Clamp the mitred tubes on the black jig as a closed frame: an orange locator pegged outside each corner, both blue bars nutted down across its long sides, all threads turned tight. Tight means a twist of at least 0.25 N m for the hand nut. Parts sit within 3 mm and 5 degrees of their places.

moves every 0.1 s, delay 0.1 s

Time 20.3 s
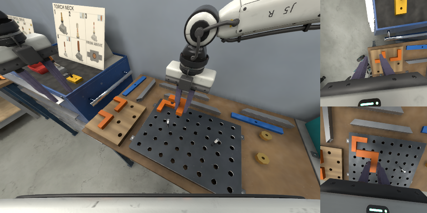C550 R523583317499600500589500455024e592496285 L409567322500600500544500590044e369507259 E500550

R559499486e550509466
R560499486e548514463
R560499486e546519460
R559499486500499499500e545530459
R558503486
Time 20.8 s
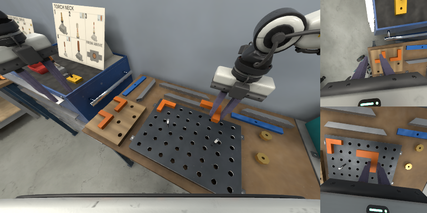C550 R555583309499600500590501456024e619506264 L409567322500600500544500590044e369507259 E500550

R554510487
R539521491e521536473
R523530495e512527485
R511529498
R504519500
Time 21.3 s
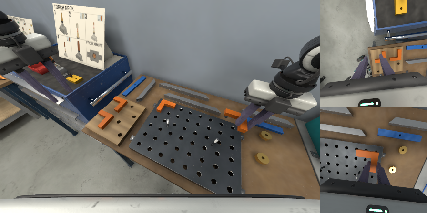C550 R576594304500600499590500456024e629521251 L409567322500600500544500590044e369507259 E500550

R501509500
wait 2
R499498500
hold
R499502500501500500500
R499506499
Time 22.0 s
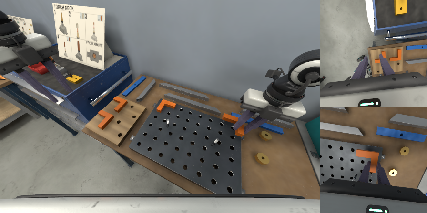C550 R576598304500600500590500456024e629522251 L409567322500600500544500590044e369507259 E500550

R499507499
R499506500501500500500
R499505500
R500504500
R500504500
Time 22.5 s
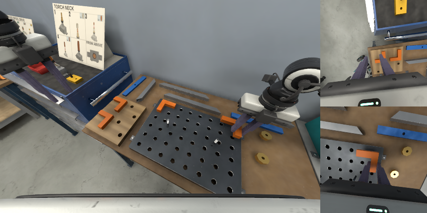C550 R576602304500600500590500456024e629523252 L409567322500600500544500590044e369507259 E500550

R500505500e502507498
R500507500
R500508500
R500507500501500500500
R500505500
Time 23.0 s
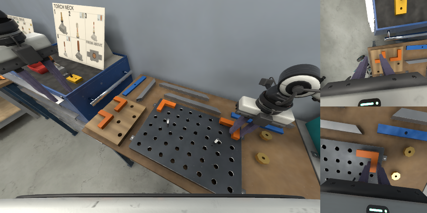C550 R576606304500600500590500456024e629526252 L409567322500600500544500590044e369507259 E500550

R500503500
R500501500
hold
hold
R500500500500500500512
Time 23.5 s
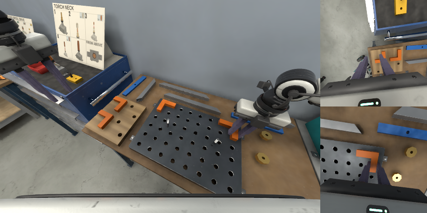C550 R576608304500600501590500456024e629526252 L409567322500600500544500590044e369507259 E500550

hold
hold
hold
R500500500
hold
